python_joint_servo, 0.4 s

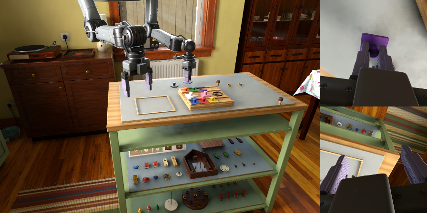R joints 30 1 3 69 -3 -98 -1, 596 -277 206, 0 0 -100, 0 -100 0, 94. L joints -8 -4 -4 93 50 -83 -29, 361 253 65, 0 0 -100, 28 -96 0, 18. Torso joints 710. Base. Camera 1280 -710 542, -70 56 -45, 63 78 -1
right.servo_j([0.519, 0.026, 0.059, 1.196, -0.044, -1.716, -0.021])
right.gripper.move(0.094)
left.servo_j([-0.131, -0.074, -0.077, 1.625, 0.869, -1.455, -0.512])
left.gripper.move(0.018)
torso.move(0.710)
base.move(0.000, 0.000, 0.000)

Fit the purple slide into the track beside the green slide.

left.servo_j([0.002, 0.078, -0.199, 1.613, 0.797, -1.672, -0.572])
left.gripper.move(0.014)
